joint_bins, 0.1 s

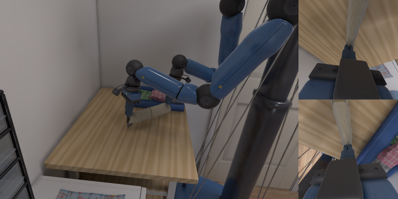R joints -21 -16 128 -2 -104 -14, 343 -123 108, 15 2 -99, 56 -83 7, 2. L joints -24 21 85 0 -100 -123, 545 13 108, 10 -5 -99, -55 83 -10, 2. Torso joints 788. Base. Camera 480 828 583, -3 -90 -44, -100 0 6

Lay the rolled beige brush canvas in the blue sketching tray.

129 126 130 128 129 131 0 125 130 125 128 130 125 0 128 128 128 128
